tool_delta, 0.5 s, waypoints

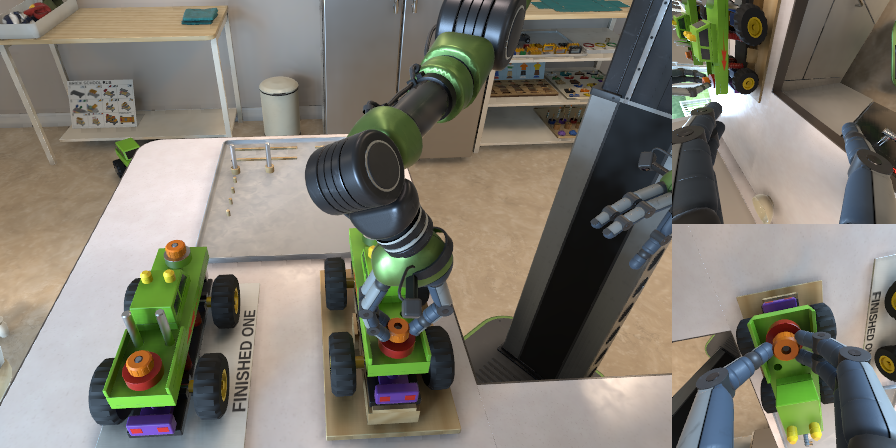R 80 480 392, -4 100 0, -100 -4 3, 22, tips 0 -19 145, 12 20 147, -12 19 146. L 426 467 533, -66 72 -23, 68 69 23, 126, tips 0 75 145, 12 -74 147, -12 -74 147. Base. Camera 1567, 0 63 78, 100 0 0

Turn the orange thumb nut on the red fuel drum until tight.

R502501500500498557500t500499501i500498500m500500500 L500500500 B500500500
